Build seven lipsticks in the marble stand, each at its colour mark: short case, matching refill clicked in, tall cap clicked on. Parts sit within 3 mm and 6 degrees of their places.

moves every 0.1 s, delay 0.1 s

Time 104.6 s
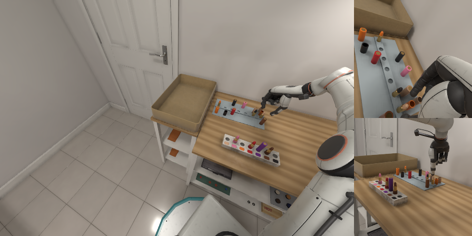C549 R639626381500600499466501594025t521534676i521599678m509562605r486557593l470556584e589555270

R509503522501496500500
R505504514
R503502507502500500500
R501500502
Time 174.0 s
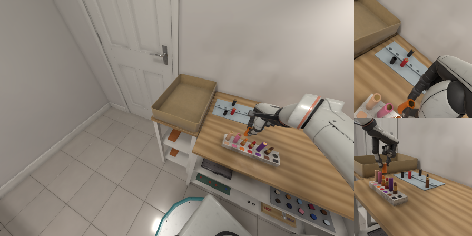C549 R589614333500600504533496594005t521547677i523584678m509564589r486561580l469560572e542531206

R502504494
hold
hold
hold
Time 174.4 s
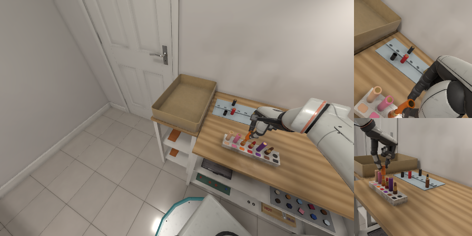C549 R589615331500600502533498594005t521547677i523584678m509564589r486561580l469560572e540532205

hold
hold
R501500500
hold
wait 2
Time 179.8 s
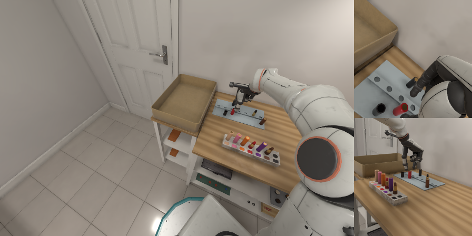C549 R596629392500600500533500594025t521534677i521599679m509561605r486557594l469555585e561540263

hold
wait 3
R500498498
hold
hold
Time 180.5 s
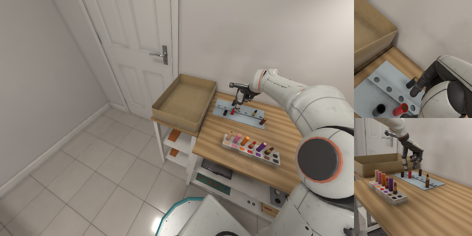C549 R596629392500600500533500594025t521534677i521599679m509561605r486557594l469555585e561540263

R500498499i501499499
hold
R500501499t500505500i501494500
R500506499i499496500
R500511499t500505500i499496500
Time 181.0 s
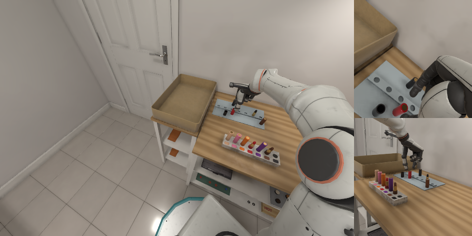C549 R596629392500600501533500594023t522535677i522597678m509562605r486557594l469555585e561540263

R500515499t499504500i499495500
R500515498t500504500
R500511498t500504500i500495500
R500505498t500504500i501494500
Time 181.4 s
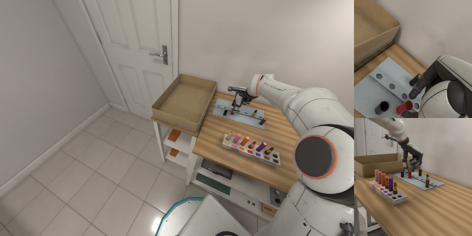C549 R596635392500600500533500594014t521541677i522592678m509562605r486557594l469555585e562541264

R500502499t500504500i501494500
Rt500504500i501494500m499500501
Rt500505500i501494500
Rt500503499i500496499
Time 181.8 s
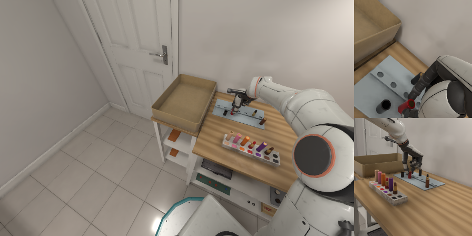C549 R596637392500600500533500594007t521545677i523586679m509562605r486557594l469555585e562541265

Rt500508497i501491496m500500496r500500497l501501497
Rt501514495i501486494m501499495r500500496l501501496
Rt502515495i502486495m501500495r500500496
Rt502515496m501500495r500500496l501501496
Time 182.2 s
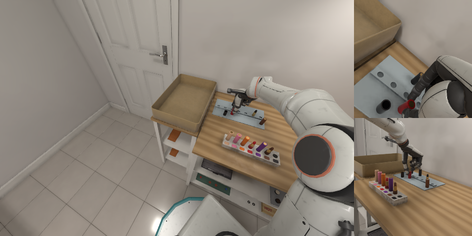C549 R596637392500600500533500594005t521546676i523583678m508562603r486557591l470556582e562541265

R500496498m500500495r500500496
R500490499m500500496r500500496l501501497
R500483495m500500496r500501496l500501497
R500477487m500500496r499501496l500501497
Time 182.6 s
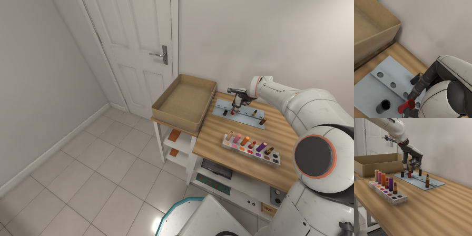C549 R596635392500600500533500594004t521547676i523583678m509562597r486557587l470557578e562541264

R501475476
R502478464m500500496r499501496l500501497
R502483455500500500500
R502486451m500501497l500501498
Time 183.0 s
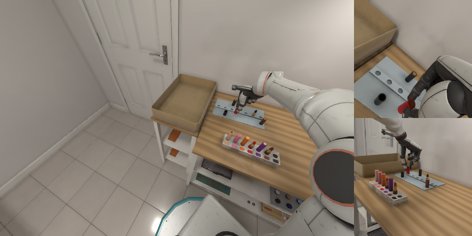C549 R596626383500600501533499594005t521547676i523584678m509562593r486558583l469558575e559536254

R502488449m500502498r500502498
R501489450499500500500
R502489450
R502489450499500500500
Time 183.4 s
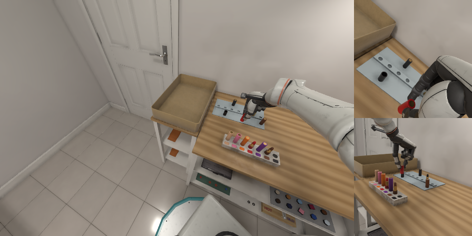C549 R597621362501600503534497594006t521547676i523584678m509564590r486560580l469559573e554530235

R502489450
R502489450
R502490454
R502493460
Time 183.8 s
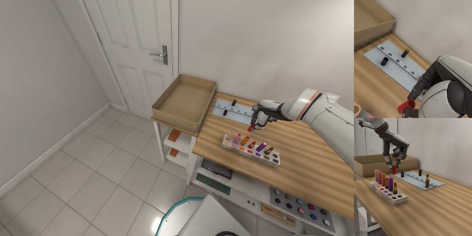C549 R598616341502600504534496594006t521547676i523584678m509564590r486560579l469559572e545530216

R502496469
R501501481
R501503490
R501502496
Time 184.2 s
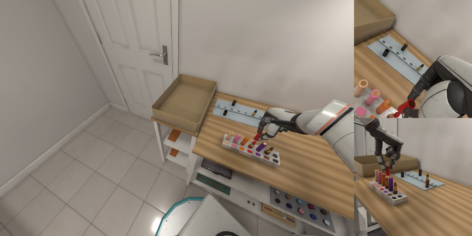C549 R598615328501600503534496594006t521547676i523584678m509564590r486560579l469559572e539532206

hold
hold
hold
hold
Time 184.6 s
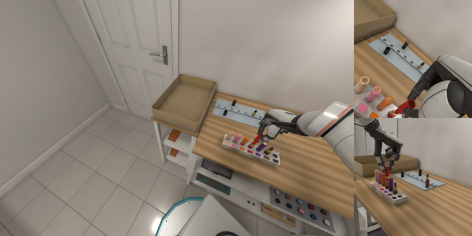C549 R598615327501600502534498594006t521547676i523584678m509564590r486560579l469559572e539532206

hold
R500500500
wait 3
R500501499t503517495i502484495r500501500
R499503499501500500500t503520494i502481493
R499505499i503480493
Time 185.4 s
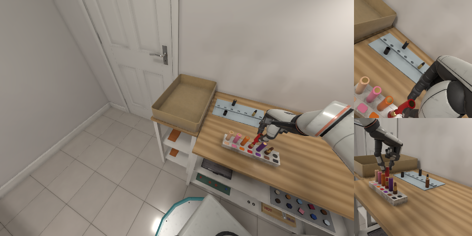C549 R598616327501600502534498594005t521547676i523584678m509564590r486560579l469559573e539532206

R500506499t503520494
R500509499
R500511499
R500512499
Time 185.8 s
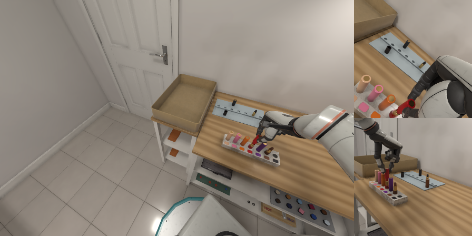C549 R598619327501600502534497594005t522548676i523584678m509564590r486561580l469559573e539531207

R500512499
R500511499
R501510500
R500509500
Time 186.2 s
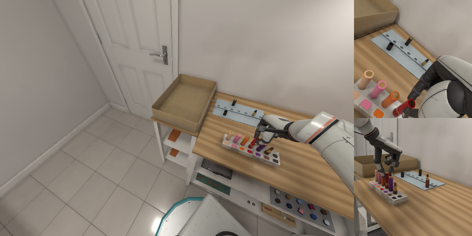C549 R598624327501600502534497594005t522548676i523584678m509564590r486561580l469559573e540531208

R500507499
R500505499
R500504499
R500505499
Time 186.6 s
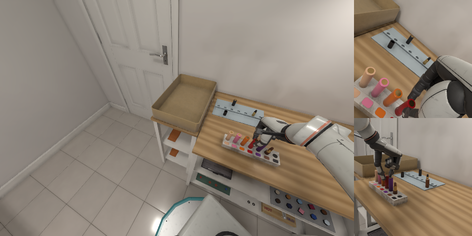C549 R598627327501600503534497594005t522548676i523584678m509564590r486561580l469559573e540531209

R500506499
R500506499
hold
hold
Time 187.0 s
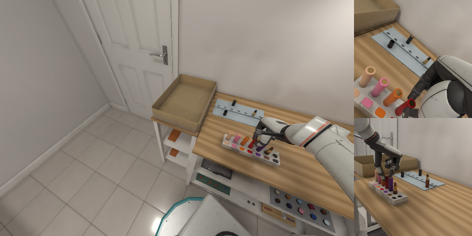C549 R598628327501600503534497594005t522548676i523584678m509564590r486561580l469559573e540531209

R500502499t501510497i501490497
R500499499t500499500i500499500
Ri500501500
Rt500499500i500502500
Rt500499500i500502500
Rt500498500i499502500
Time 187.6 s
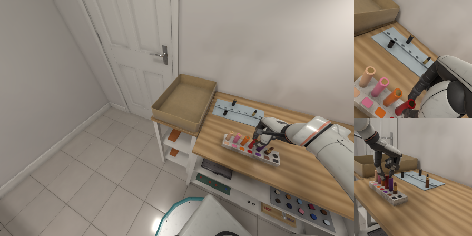C549 R598627327501600503534497594008t522546676i523585678m509564590r486561580l469559573e540531209

Rt500491500i499510500m500498504r500499502l501498503
R500499500t500489500i499512500m500499505r500497509l501497505
R500494500t500492500m500498510r500499507l501497508
R501487500m500500507r500499504
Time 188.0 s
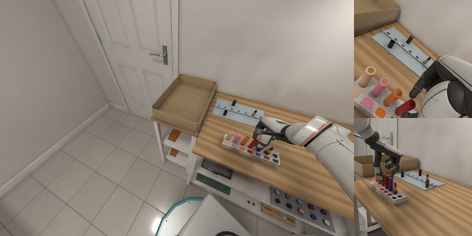C549 R598627327501600502534497594022t521536676i522596678m509563594r486558585l469557576e540531209

R504481503r500500503l500500504
R509480508m500500503l500500503
R517486519m499500503r500500503
R526495530m499500503r500500503l501500502
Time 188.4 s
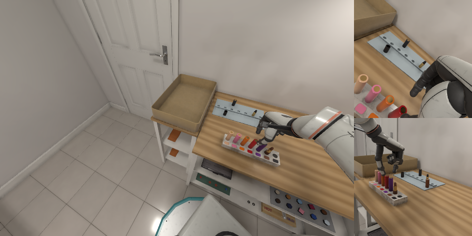C549 R601620329501600503534497594025t521535676i522599678m509562601r486558589l469556582e540531209

R532503537m500500503l501500502
R533507538500500500500m500500503r500499502
R534508539500500500500m500500503r500499502
R534508540
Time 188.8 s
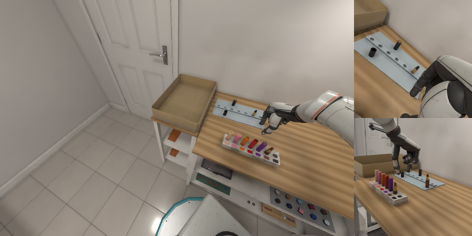C549 R614621345500600501533499594024t521535676i522599678m509561604r486558592l470556584e551530226

R533508539
R533508538501501499500
R531507534
R526506529
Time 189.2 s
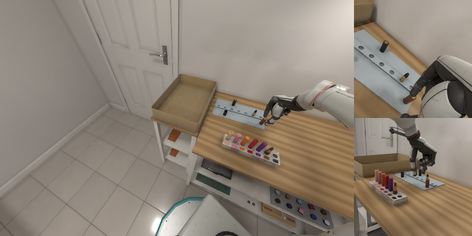C549 R629625362499600499534501594024t521535676i522599678m509561605r486557593l470556585e564534245

R519505521502500499500
R511504512
R505502504
hold
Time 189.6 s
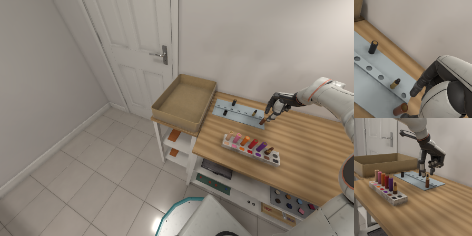C549 R636628370500600500533501594024t521535676i522599678m509561605r486557593l470556585e572539255

R500499499
hold
R499499499500500500500
hold
R500501499t500504500i500494499
R500506499
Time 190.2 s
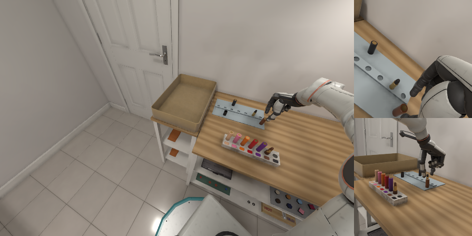C549 R636628370500600500534500594024t521535676i522599678m509561605r486557593l470556585e572539255

R500512499t500504500
R500517499t500503500i500497500
R500517499t500503500i500497500
R500513499t500503500
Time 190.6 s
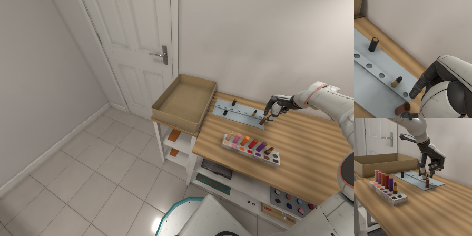C549 R636633370500600500534500594017t521539676i522594678m509561605r486557593l470556585e573540256

R500506499t500504500i500497500
Ri500497500
R500500498t500503500i500497500
Rt500503500i500496500
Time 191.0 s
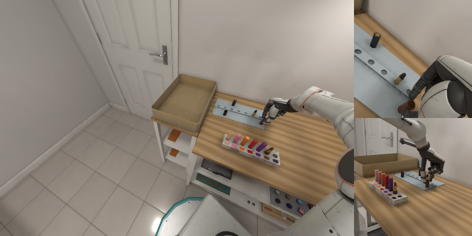C549 R636637370500600500534500594012t522543676i522591678m509562605r486557593l470556585e573540257

Rt500503500i500496500
Rt500503500i500496500
Rt500504500i500496500
Rt500501500i500499500
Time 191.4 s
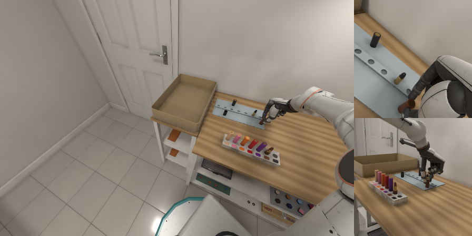C549 R636637370500600500534500594007t522546676i522587678m509562605r486557593l470556585e573540257

Rt500506498i501494498m500500497r500500498l500500498
Rt501512496i502488496m500499495r500500496l501500496
Rt501514495i502487495
R499499499t501514496i502487496m500500495r500500496l501501496
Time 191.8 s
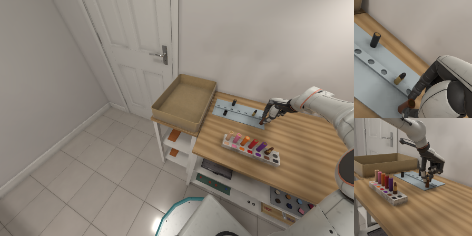C549 R636637370500600500534500594005t522547676i523585678m509562603r486557591l470556583e573540257

Rm500500495r499500496l501501496
Rr499500496
Rm500500496r500501496l500501497
Ri501486496m500500496r500501496l500501497
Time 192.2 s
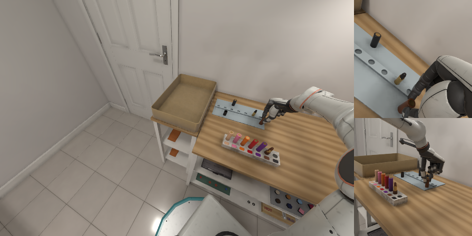C549 R636637370500600500534500594004t522548676i523585678m509561597r486557586l470557578e573540257

R500498499
R500494499m500500496r500501497l500501497
R499487498
R498478494m500501497r499502498l500501498
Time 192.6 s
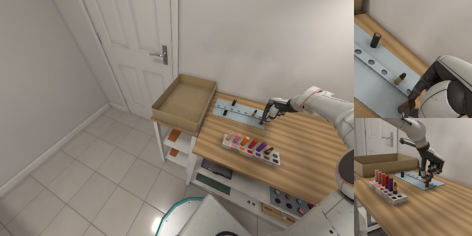C549 R636636370500600500534500594004t522548676i522585678m509562593r486558582l470558575e573540257

R495471487
R492472476t500513496m500502498r499502498l500501499
R487476465500500500500
R484481456
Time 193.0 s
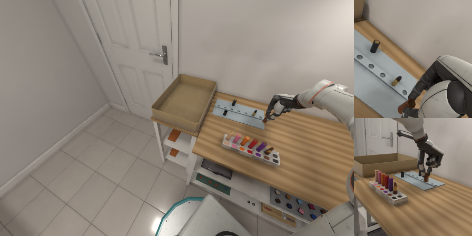C549 R634626365500600501534499594005t522548676i522585678m509563590r486560580l469559573e569536250

R483486452500500500500
R483489451
R482490451
R482489451499500501500
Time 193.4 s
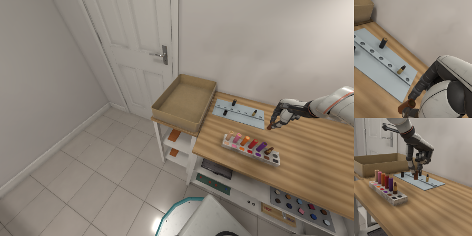C549 R627619346502600502534497594005t522548676i522585678m509564589r485560579l469560572e557531233

R482490451
R484491456499500501500
R486493463
R490498474
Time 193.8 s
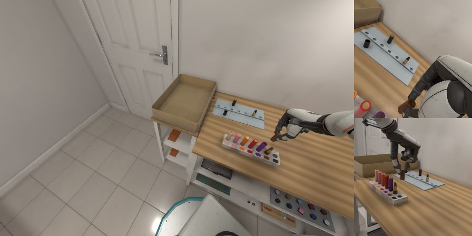C549 R619615326502600504534496594005t522548676i522585678m509564589r485560579l469560572e543530217

R495503485
R498504493
hold
R500500499
